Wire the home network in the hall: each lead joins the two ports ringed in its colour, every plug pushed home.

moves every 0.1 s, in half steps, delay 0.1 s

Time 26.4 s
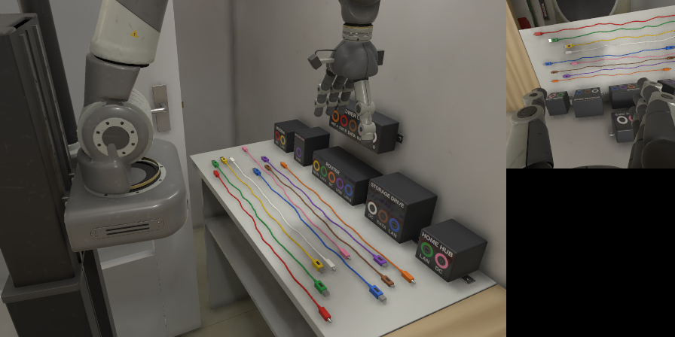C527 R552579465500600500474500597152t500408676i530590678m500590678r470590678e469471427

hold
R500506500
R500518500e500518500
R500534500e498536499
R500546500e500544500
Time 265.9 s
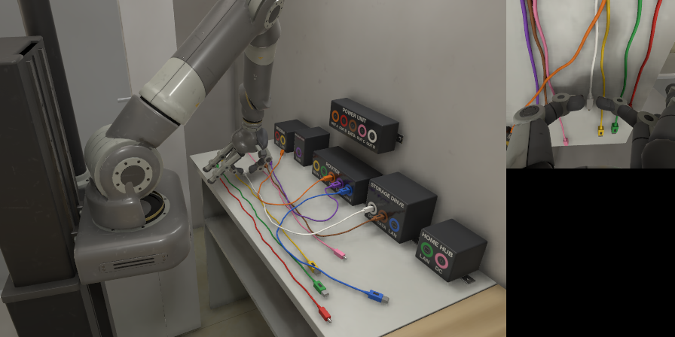C527 R493656541489598517407496464017t500479658i530624656m500519660r470623658e500518460

hold
R500502500
hold
Rm500500501
Rt500503501m500496501
Rt500504500m500495500
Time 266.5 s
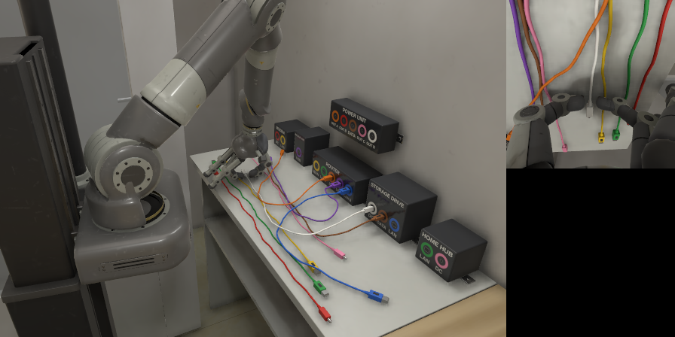C527 R493658541489598517407496464016t500479657i530624656m500519660r470623658e500518461

Rm500495500
Rt500504500m500495499
Rm500495500
Rt500503500m500495500
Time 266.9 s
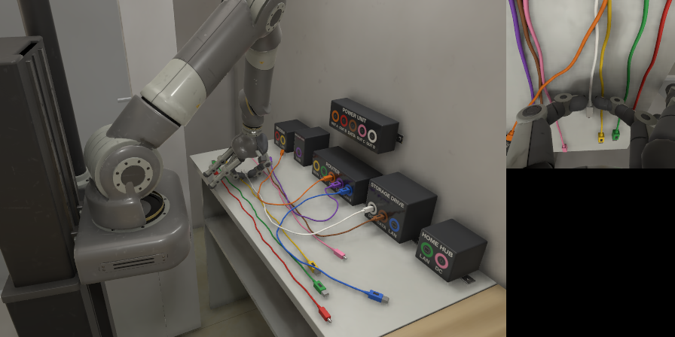C527 R493658541489598517407496464007t500483658i530624656m500514660r470623658e500518461

Rt500504500m500495500
Rm500495500
Rt500504500m500495500
Rt500502498i500500501m500495497r500501499
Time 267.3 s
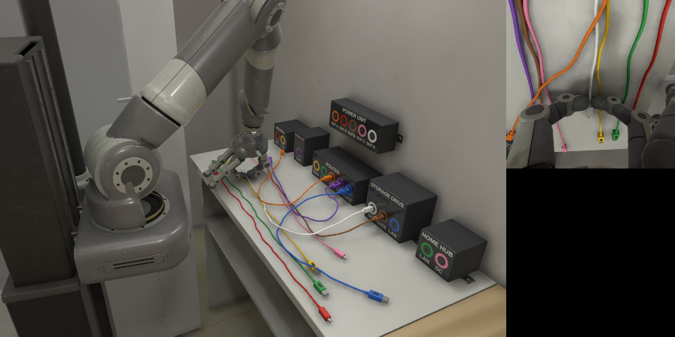C527 R493658541489598517407496464000t500486658i530624656m500510660r470623658e500518461

Rt500503499i500499502m500494497r500499500
Rt500503498i500496504r500499501
Rr500499501
Ri500503497r500506494
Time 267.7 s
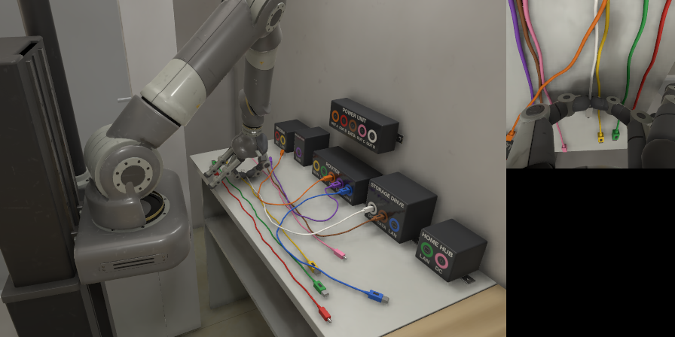C527 R493658541489598517407496464000t500487658i530623659m500509660r470620661e500518461

Ri500504496
Rr500505495
Rr500506494
hold
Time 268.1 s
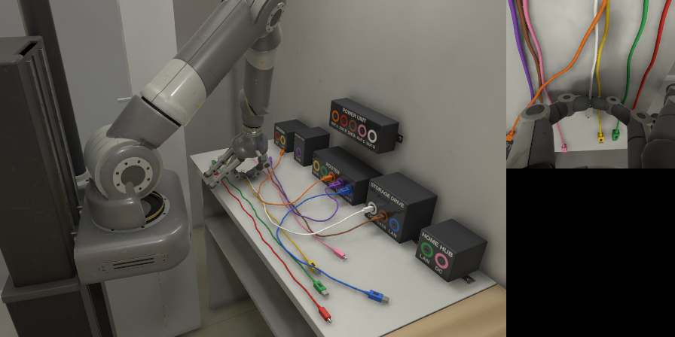C527 R493658541489598517407496464000t500487658i530626655m500509660r470622659e500518461

Rr500506494
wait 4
R497482497
R493458490500502500500
R486436478500506500500
